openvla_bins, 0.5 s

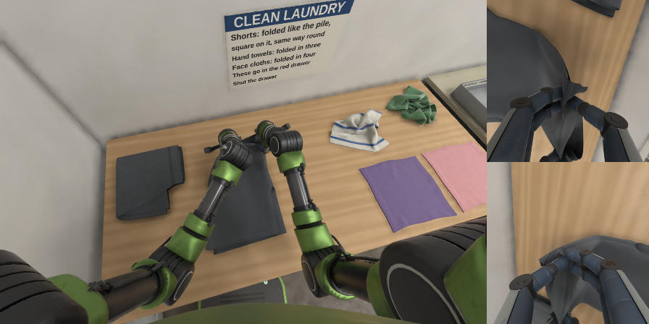R 71 -73 899, -9 19 98, 47 87 -13, 0, tips 0 -8 143, 12 6 144, -12 7 144. L -57 -42 882, -8 19 98, -28 -95 16, 0, tips 0 7 140, 12 -10 145, -12 -11 145. Base. Head -5 60. Camera 1705, 0 -50 -87

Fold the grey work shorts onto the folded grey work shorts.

141 165 93 142 125 130 0 128 128 128 128 128 128 128 128 128 141 165 93 141 126 130 0 128 128 128 128 128 128 128 128 128 128 128 128 128 128
